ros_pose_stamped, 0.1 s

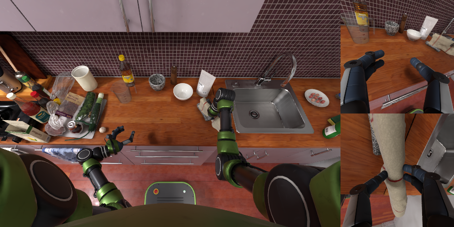R 559 -298 997, 21 -35 -91, 45 -79 41, 30, tips 0 -28 145, 12 20 147, -12 19 147. L 431 247 1046, 86 -40 -31, -38 -92 13, 56, tips 0 37 145, 12 -36 147, -12 -36 146. Base. Head 0 60. Camera 100 0 1828, 50 0 -87, 0 -100 0
right_pose: {position: {x: 0.5594, y: -0.2979, z: 0.9968}, orientation: {x: 0.945, y: 0.250, z: 0.059, w: 0.202}}
right_gripper: {position: 0.0304}
right_thumb: {thumb_x: 0.0000, thumb_y: -0.0281, thumb_z: 0.1453}
right_index: {index_x: 0.0115, index_y: 0.0195, index_z: 0.1469}
right_middle: {middle_x: -0.0115, middle_y: 0.0193, middle_z: 0.1468}
left_pose: {position: {x: 0.4307, y: 0.2466, z: 1.0457}, orientation: {x: 0.801, y: -0.119, z: 0.563, w: 0.167}}
left_gripper: {position: 0.0563}
left_thumb: {thumb_x: 0.0000, thumb_y: 0.0375, thumb_z: 0.1452}
left_index: {index_x: 0.0115, index_y: -0.0357, index_z: 0.1466}
left_middle: {middle_x: -0.0115, middle_y: -0.0361, middle_z: 0.1462}
base: {forward: 0.0000, left: 0.0000, turn_left: 0.000}
head: {pan: -0.001, tilt: 1.050}

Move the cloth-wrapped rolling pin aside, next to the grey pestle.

right_pose: {position: {x: 0.5638, y: -0.3442, z: 0.9940}, orientation: {x: 0.966, y: 0.162, z: 0.042, w: 0.198}}
right_gripper: {position: 0.0152}
right_thumb: {thumb_x: 0.0000, thumb_y: -0.0076, thumb_z: 0.1388}
right_index: {index_x: 0.0115, index_y: 0.0039, index_z: 0.1412}
right_middle: {middle_x: -0.0115, middle_y: 0.0032, middle_z: 0.1410}
left_pose: {position: {x: 0.4306, y: 0.2465, z: 1.0457}, orientation: {x: 0.801, y: -0.119, z: 0.563, w: 0.167}}
left_gripper: {position: 0.0566}
left_thumb: {thumb_x: 0.0000, thumb_y: 0.0380, thumb_z: 0.1452}
left_index: {index_x: 0.0115, index_y: -0.0363, index_z: 0.1467}
left_middle: {middle_x: -0.0115, middle_y: -0.0364, middle_z: 0.1463}
head: {pan: 0.001, tilt: 1.049}
